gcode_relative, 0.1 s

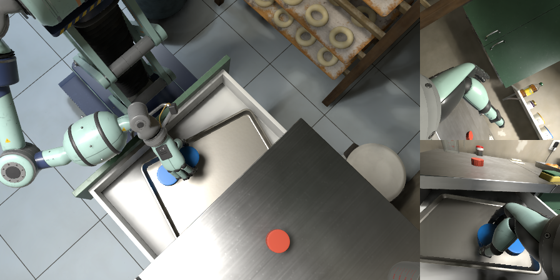R 524 -89 64, 17 36 -92, 89 -46 -2, 60, tips 15 8 125, 21 82 125, 4 83 125, -13 78 122. L 496 236 523, 68 -72 16, -72 -69 0, 96, tips 15 12 123, 21 -106 124, 4 -106 125, -13 -107 122. Camera 696 -169 1105, -16 15 -98, 69 72 0

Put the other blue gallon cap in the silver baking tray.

T1 G91 G1 X0.0 Y-0.1 Z-11.0 A0.0 B0.0 C0.0 S55.2
